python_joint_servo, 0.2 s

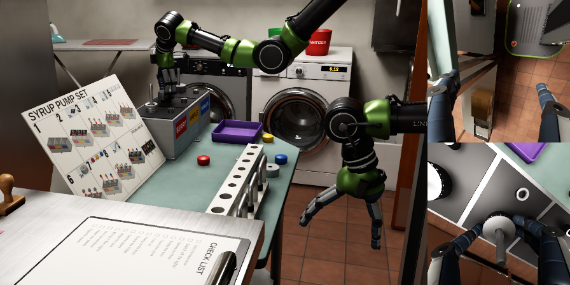R joints 8 36 72 -27 -78 -138, 704 -360 964, 0 0 -100, -61 79 0, 49, tips 0 -35 145, 12 31 146, -12 32 147. L joints -4 -53 138 1 -110 2, 130 218 846, 25 0 -97, -97 3 -25, 126, tips 0 75 145, 12 -74 147, -12 -74 147. Torso joints 661. Base. Camera 181 1076 1340, 23 -91 -34, -97 -24 -1
right.servo_j([0.142, 0.620, 1.261, -0.473, -1.365, -2.401])
right.gripper.move(0.049)
right.move_thumb(0.000, -0.035, 0.145)
right.move_index(0.012, 0.031, 0.146)
right.move_middle(-0.012, 0.032, 0.147)
left.servo_j([-0.064, -0.924, 2.408, 0.011, -1.926, 0.041])
left.gripper.move(0.126)
left.move_thumb(0.000, 0.075, 0.145)
left.move_index(0.012, -0.074, 0.147)
left.move_middle(-0.012, -0.074, 0.147)
torso.move(0.661)
base.move(0.000, 0.000, 0.000)

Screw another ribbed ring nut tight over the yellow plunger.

right.servo_j([0.120, 0.682, 1.149, -0.626, -1.515, -2.063])
right.gripper.move(0.028)
right.move_thumb(0.000, -0.005, 0.135)
right.move_index(0.012, 0.010, 0.140)
right.move_middle(-0.012, 0.011, 0.141)
left.servo_j([-0.064, -0.923, 2.408, 0.011, -1.926, 0.040])
